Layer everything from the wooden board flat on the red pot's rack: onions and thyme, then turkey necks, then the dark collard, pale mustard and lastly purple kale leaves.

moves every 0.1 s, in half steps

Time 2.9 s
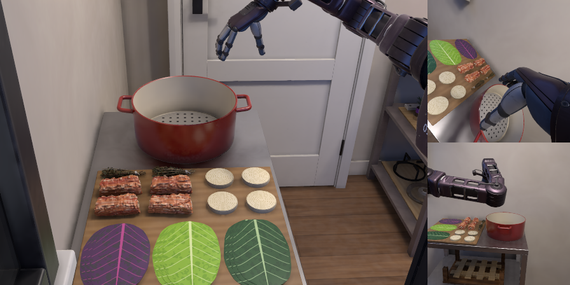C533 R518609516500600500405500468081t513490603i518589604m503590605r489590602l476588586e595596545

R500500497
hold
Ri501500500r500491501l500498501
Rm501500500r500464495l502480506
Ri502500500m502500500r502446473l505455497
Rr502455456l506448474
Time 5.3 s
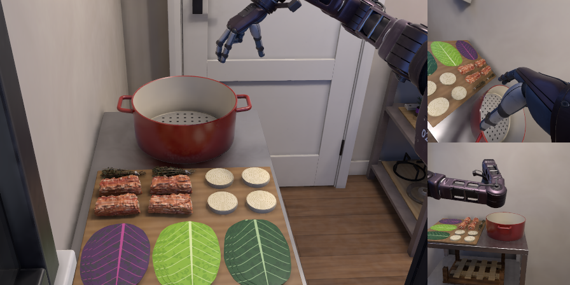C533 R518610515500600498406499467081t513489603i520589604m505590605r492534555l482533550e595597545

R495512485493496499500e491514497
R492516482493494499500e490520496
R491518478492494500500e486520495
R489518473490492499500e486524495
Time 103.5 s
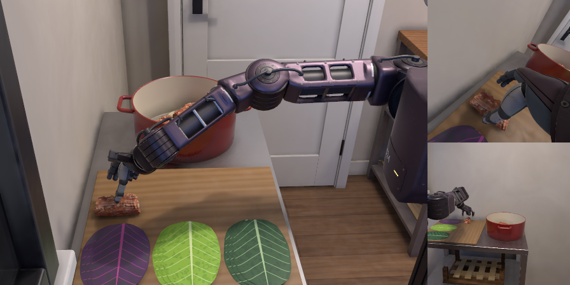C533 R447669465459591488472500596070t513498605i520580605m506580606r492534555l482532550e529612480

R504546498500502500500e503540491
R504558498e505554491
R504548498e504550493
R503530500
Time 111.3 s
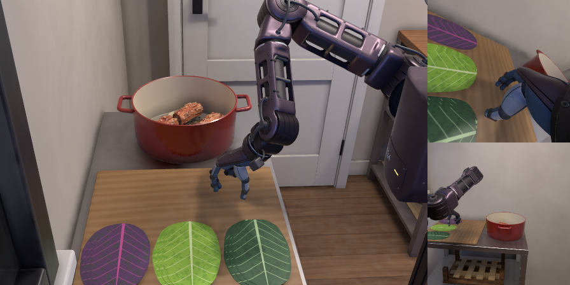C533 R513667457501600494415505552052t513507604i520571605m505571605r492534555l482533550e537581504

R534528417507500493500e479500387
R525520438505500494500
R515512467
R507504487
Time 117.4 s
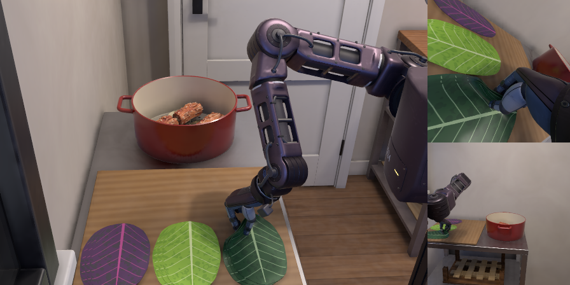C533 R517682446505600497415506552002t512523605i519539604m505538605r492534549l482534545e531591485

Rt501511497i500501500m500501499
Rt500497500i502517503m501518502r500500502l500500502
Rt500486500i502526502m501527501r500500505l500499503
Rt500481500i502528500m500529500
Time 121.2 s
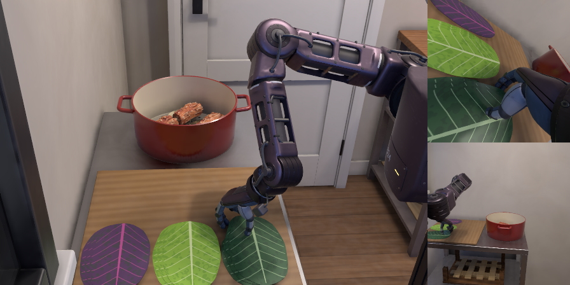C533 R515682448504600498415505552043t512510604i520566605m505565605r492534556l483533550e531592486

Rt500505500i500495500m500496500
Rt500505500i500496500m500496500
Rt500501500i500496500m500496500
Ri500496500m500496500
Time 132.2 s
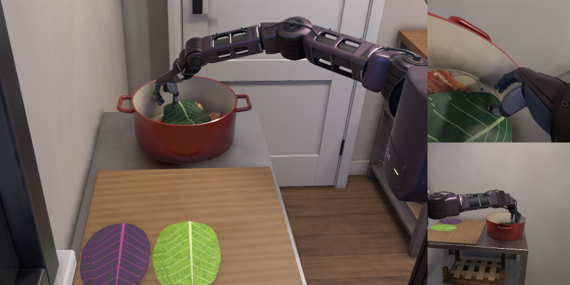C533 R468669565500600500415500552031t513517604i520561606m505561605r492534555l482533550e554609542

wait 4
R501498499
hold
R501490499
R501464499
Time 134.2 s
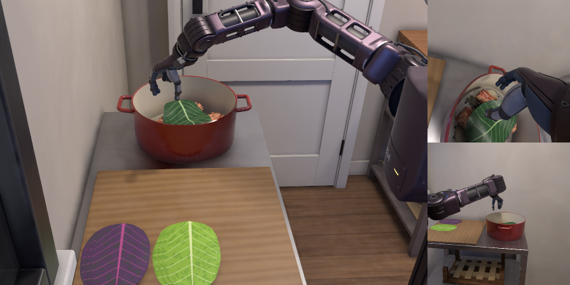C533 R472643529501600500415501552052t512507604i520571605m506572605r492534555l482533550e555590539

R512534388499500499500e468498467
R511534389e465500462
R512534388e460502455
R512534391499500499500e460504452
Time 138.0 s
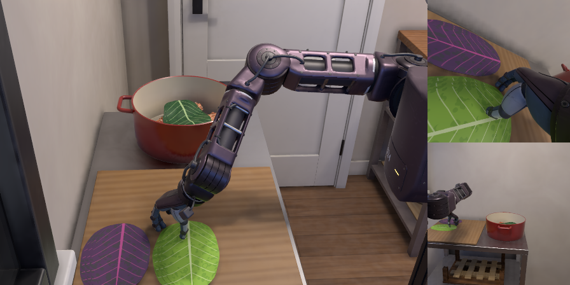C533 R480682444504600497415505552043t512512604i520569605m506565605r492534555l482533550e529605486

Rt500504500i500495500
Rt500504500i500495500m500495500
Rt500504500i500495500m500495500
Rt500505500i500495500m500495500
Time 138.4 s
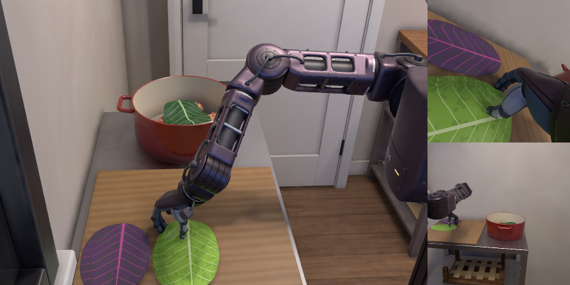C533 R480682444504600497415505552038t512513605i520566606m506560605r492534555l482533550e529605486

Rt501500500i500495500m500495500
Ri500494500m500495500
Rt500499500i500494500m500495500
Ri500494500m500495500
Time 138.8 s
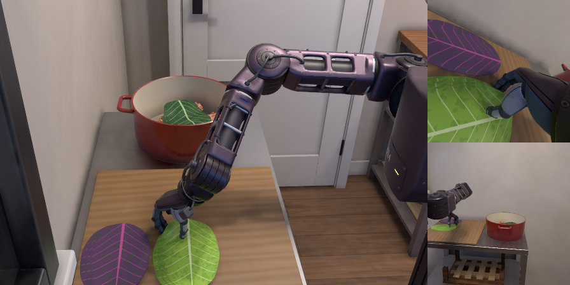C533 R480682445504600497415505552034t512512605i520561606m506554605r492534555l482533550e529605486

Ri500494500m500495500
Rt500501500i500493500m500495500
Ri500493500m500495500
Ri499493500m500495500
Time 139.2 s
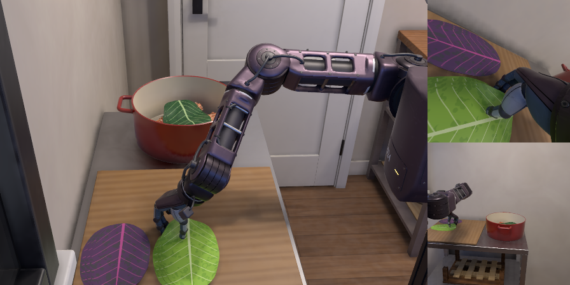C533 R480682445504600497415505552028t512512605i521555606m506549605r492534555l482533550e529605486

Ri499492499m500495500
Ri499492499m500494500
Ri500493500m500494500
Ri500495500m500494500
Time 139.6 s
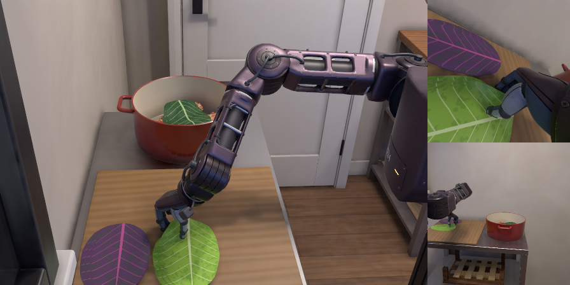C533 R480682444504600497415505552020t512512605i520546606m506542606r492534555l482533550e529605486

R501502499i500494500m500495500
Ri500493499
Ri500494499
Rt501509499i499498499m499497498
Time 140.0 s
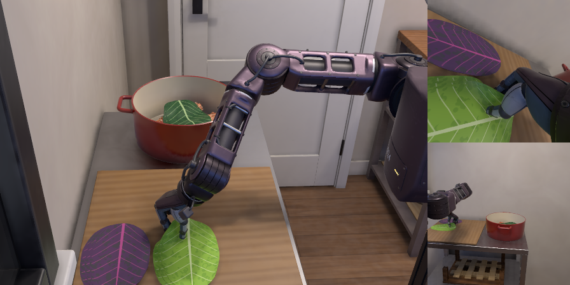C533 R480682444505600497415506552014t512512605i520539605m506538606r492534555l482533550e529605486

Rt501514499i499497499m499496498r500500499l500500499
Rt500511500i500499500m500500499r500500501l501500500
Rt500509500m500501501l501500500
Rt501507499m500501500r500500501l500500501
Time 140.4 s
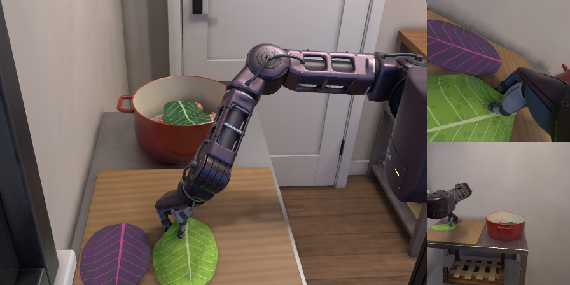C533 R480682444505600497415506552006t512519605i520538604m505537605r492534556l483533550e529605486

Rt501513498i499497499m499497499r500500498l500500499
Rt502517496i498495498m499494497l500500498
Rr500500497
Rt501516496m500495497r500500498l501500498
Rr500500498l501500498
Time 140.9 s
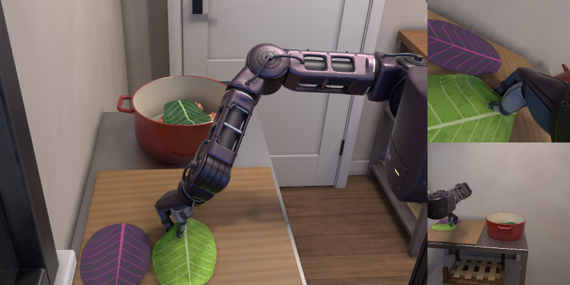C533 R480682444505600497415506552003t512521605i519537604m504536605r492534552l483533547e529605486

Rr500500498
R500500500500500500500r500500498l500500498
R500490500r500500498l500500498
R501476501r500500498
R506462503i498495498r500500498l500501498
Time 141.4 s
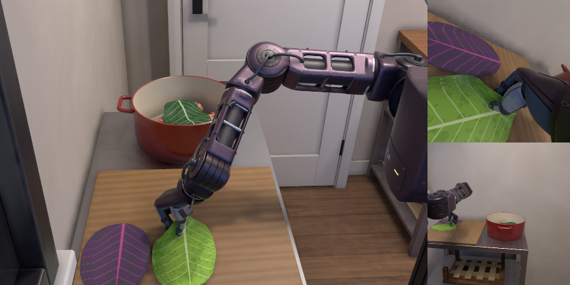C533 R480681444505600497415506552002t512522605i519537604m504537605r492533550l482533545e529604486

R511452502r500501498
R516436504
R523422505l500501499e512440519
R526412508r500501499e519420515
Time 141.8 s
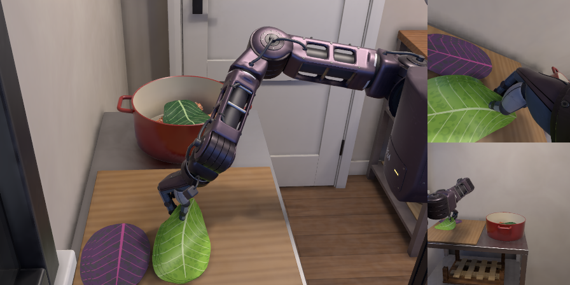C533 R482668445505600497415506552002t512522605i519537604m504537605r492534548l482534544e530596490

R529408510e523416511
R526408516l500501499e529418516
R523408522r499501499e535420519
R518406536501500501500e539426531
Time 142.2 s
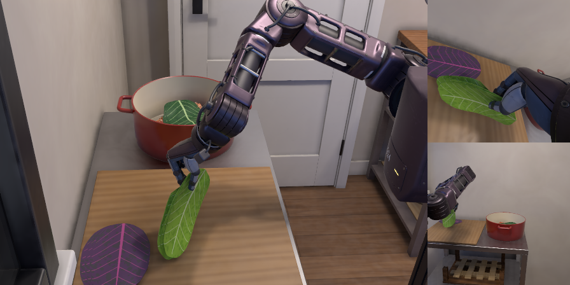C533 R487650449504600497415505552002t512522605i519537604m504536605r492535547l482535543e536579493

R514404549e544432541
R509404563503500503500r500501500e551432545
R507408575e559428542
R508420585e561442552
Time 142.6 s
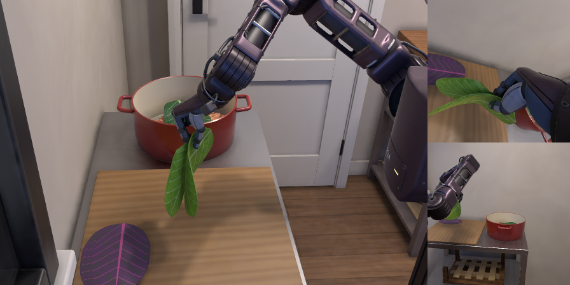C533 R489634459503600498415503552002t512522605i519537604m504537605r491536547l482535542e546565502

R510436594501500501500
R513458606503500503500
R516476614
R516490614
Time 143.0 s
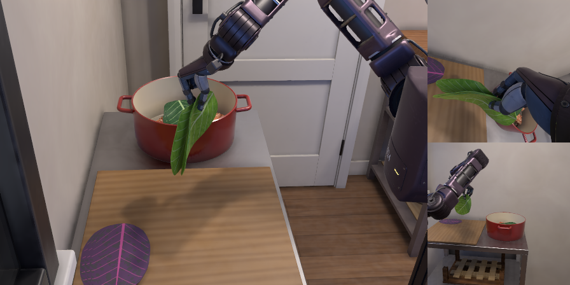C533 R491622481501600499415502552002t512522605i519537604m504537605r492536547l482535542e557561518

R518496615
R518500615
R518500615
R518498615e557532570
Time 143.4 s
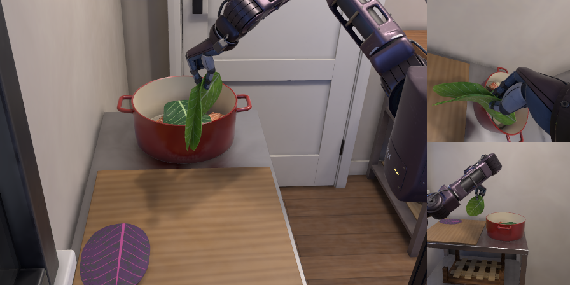C533 R494622505501600499414502552002t512522605i519537604m504537605r492536547l482535542e567567535

R519498614503502500500
R518498613e554552565
R518500615501500501500
R516500608501500501500
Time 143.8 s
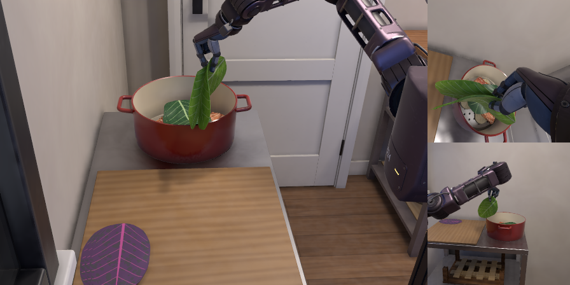C533 R498622528501600499415501552002t512522605i519537604m504537605r492536547l482535542e578576548

R514498596
R512498572e526542527
R509498549
R504500528
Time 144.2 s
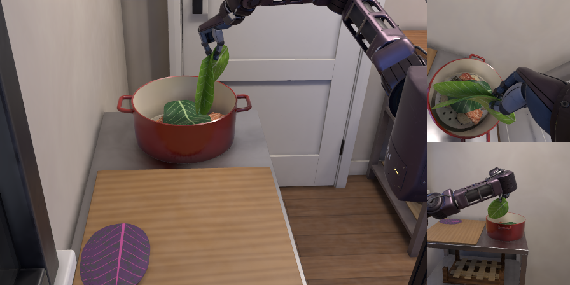C533 R500622544500600500415500552002t512522605i519537604m504537605r492536547l482535542e584584554

R502498510
R501498499
hold
hold
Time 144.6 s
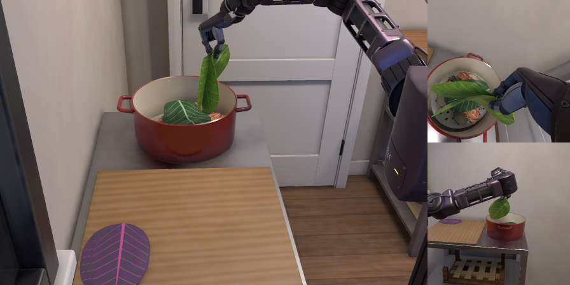C533 R500622546500600500415500552002t512522605i519537604m504537605r492536547l482535542e585585555

hold
hold
hold
hold
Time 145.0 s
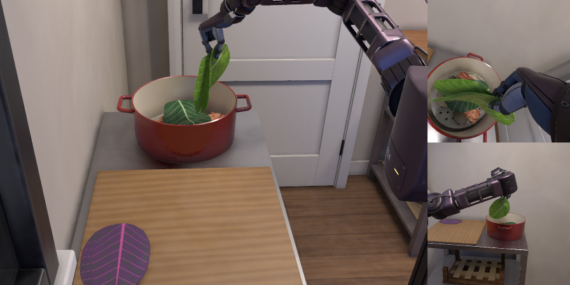C533 R500622546500600500415500552002t512522605i519537604m504537605r492536547l482535542e585585555

R501522496
R501548496
R499574499
R494582500e495546511
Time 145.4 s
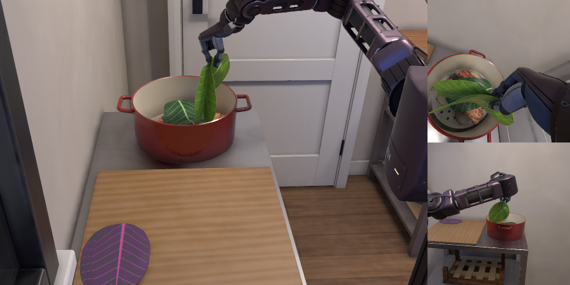C533 R500630546500600500415500552002t512522605i519537604m504537605r492536547l482535542e584588556

R485580508499500499500e485544508
R472566515e475534501
R461556521497500497500e463522493
R457552523497500494500e460526490
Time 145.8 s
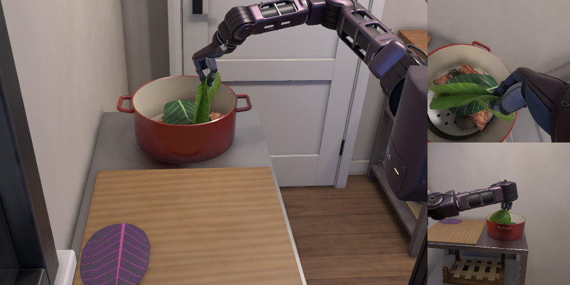C533 R495644549502600499415502552002t512522605i519537604m504537605r492536547l482535542e580595556

R457550525497500494500e453524486
R457550525497500494500
R457548525496500496500
R458548524498500496500
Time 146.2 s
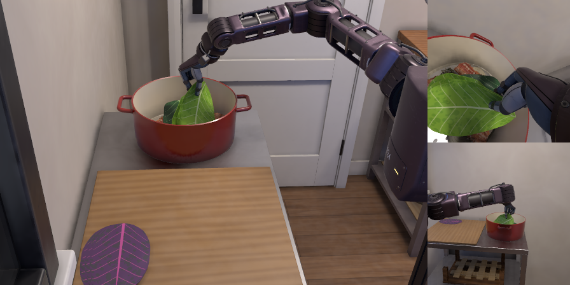C533 R486655554507600496415508552002t512522605i519537604m504537605r492536547l482535542e570599552

R464544521498500496500
R468540519
R474532516
R478526512
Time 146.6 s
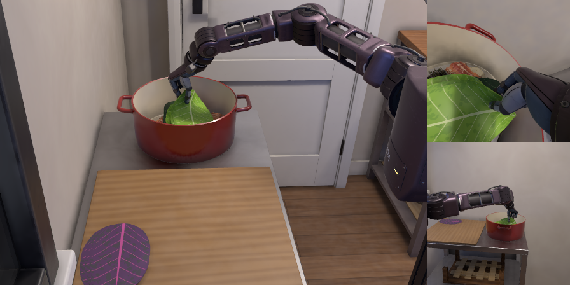C533 R480662558509599495415510552002t512522605i519537604m504537605r492536547l482535542e562603548

R488516507t501510497i501502500m501501499r500500501l500500501
Rt501502499i502514503m502514501r500499502l501498504
R501500499t501496500i502523503m501519501r500498507l501498506
R503500497t500494500i501522501m501522500r500498504
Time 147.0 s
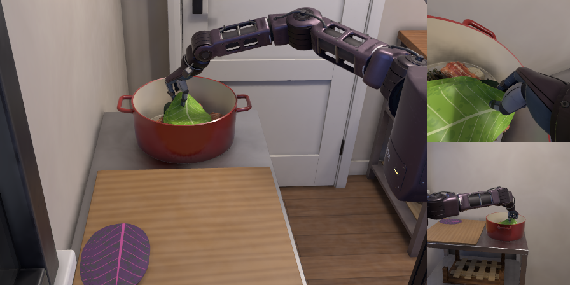C533 R477665559509600495415510552011t513524604i521547607m505547605r492535550l482534546e560605546

R503502497m500514500l500499503
Ri499506498m500507500r500500502
R503502497m500501500l500500502
R501500499
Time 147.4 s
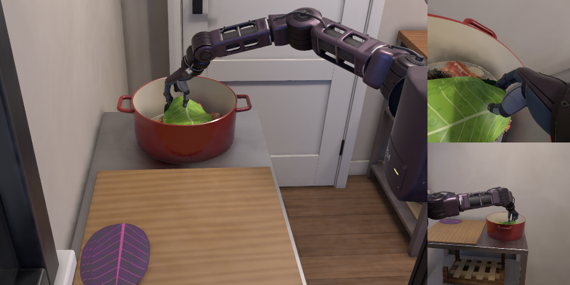C533 R477666559508600495415510552030t512518604i520561605m505561605r492534554l482533549e560605547

R494500503501500501500r500500502
R485500508503500506500
R480502509504500507500
R482502510504500507500
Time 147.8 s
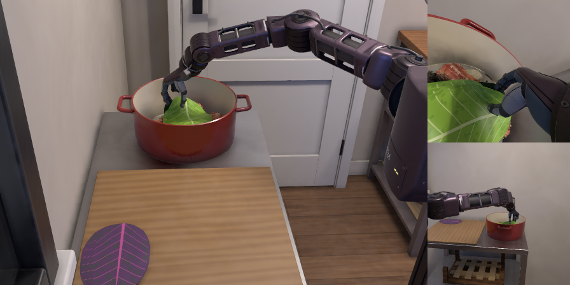C533 R475667561506600497415507552030t512518604i520561605m505561605r492534555l482533550e558606545

R481502512504500507500
R481502512504500507500
R480502509504500507500
R483502509504500507500
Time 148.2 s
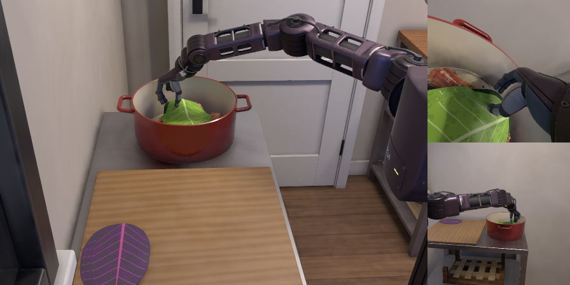C533 R470668564502600499415502552031t512518604i520561605m505561605r492534555l482533550e555608543

R490500505
hold
R501498499
hold
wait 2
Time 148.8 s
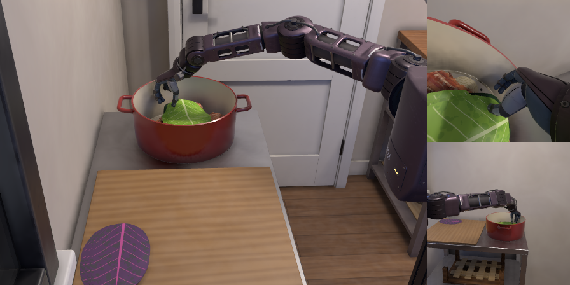C533 R469668565500600500415500552031t512518604i520561605m505561605r492534555l482533550e554609542

R501468496500502500500
R500436489t500494500i500506500m500507500
R493410466500506500500t500489500i500511500m500511500e500450494
R488408440499510499500t500490500e491444483
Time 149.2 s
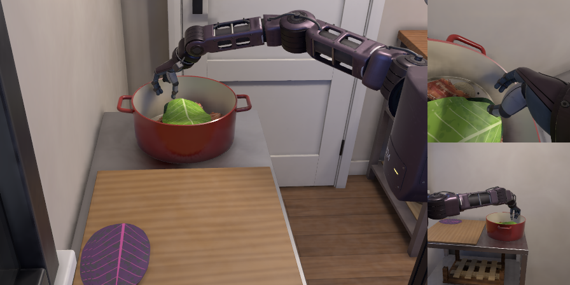C533 R468660563500600500415500553036t512515604i520564605m505564605r492534555l482533550e555604542

R480424410499512499500
R475448392500512497500
R472474383500512497500
R471488382499512499500
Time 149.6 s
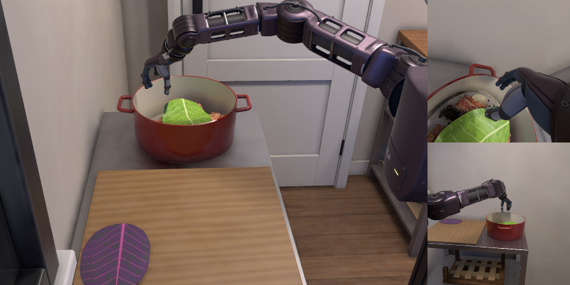C533 R464647546501600500420501560052t512507604i520572605m505571605r492534555l482533550e549596535

R472498381499512499500e454486438
R472504378499512499500e451492429
R472508378499512499500e452498422
R472516381499512499500e452510417
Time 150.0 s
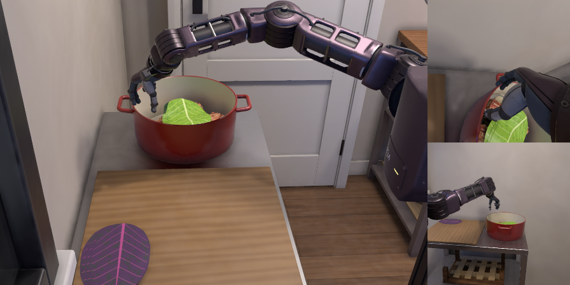C533 R458648519502600498426503567052t512507604i520572605m505571605r492534555l482533550e540594522

R475532386499512499500e453522412
R475548392499512499500e457536408
R480572413499510499500
R487588435499508499500
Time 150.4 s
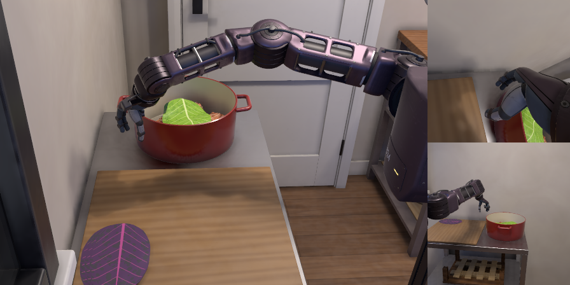C533 R453657498503600497432504573052t512507604i520572605m505571605r492534555l482533550e532601504

R493586463
R498566484499502501500
R501536496
hold
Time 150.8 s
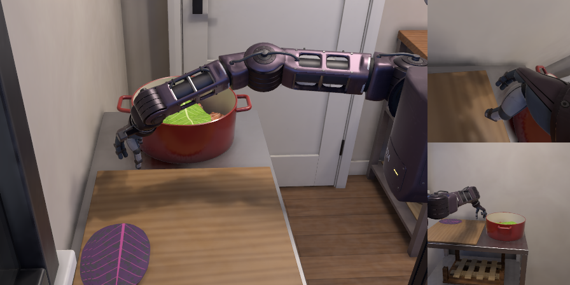C533 R451671494503600496434505575052t512507604i520572605m505571605r492534555l482533550e530610498

hold
hold
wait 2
R503496500
hold
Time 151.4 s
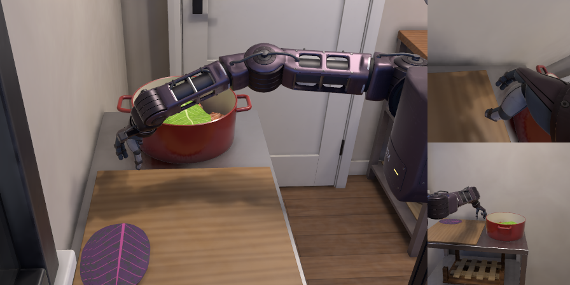C533 R452671494503600496433505574052t512507604i520572605m505571605r492534555l482533550e530610498

hold
hold
B500500504
B500500517
B500500536
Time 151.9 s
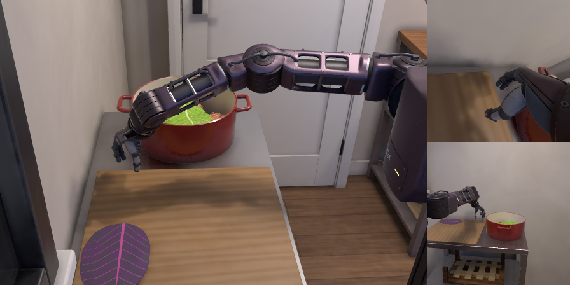C533 R450671489503600496431505572052t512507604i520572605m505571605r492534555l482533550e529610497

B500500552
B500500561
B500500564
B500500561
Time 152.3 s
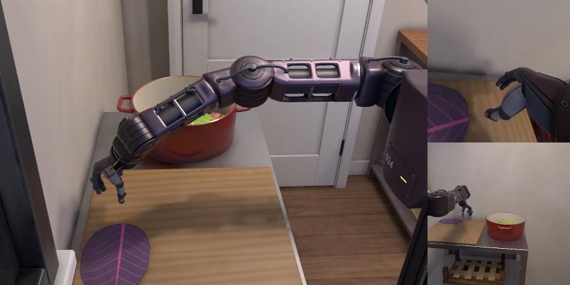C533 R445671461504600497421505561052t512507604i520572605m505571605r492534555l482533550e521610480

B500500550
B500500534
B500500516
hold
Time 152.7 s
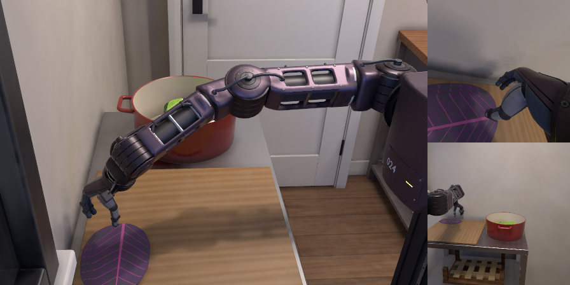C533 R444671442504600497415505552052t512507604i520572605m505571605r492534555l482533550e518610469

hold
hold
hold
hold
R500522497
